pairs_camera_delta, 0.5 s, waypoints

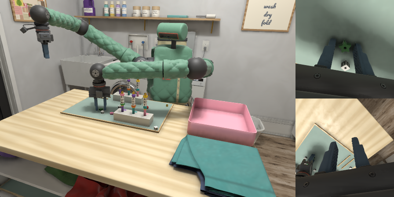R -557 -235 1037, -3 93 36, -60 -31 74, 28. L -263 53 1060, -3 93 36, 99 -3 14, 34. Camera 1322, 3 -93 -36

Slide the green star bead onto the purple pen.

R: position x=+0 y=+0 z=+0 | L: position x=+0 y=-4 z=-2 rotation rx=-0.1 ry=-0.4 rz=+0.3 grip=-16
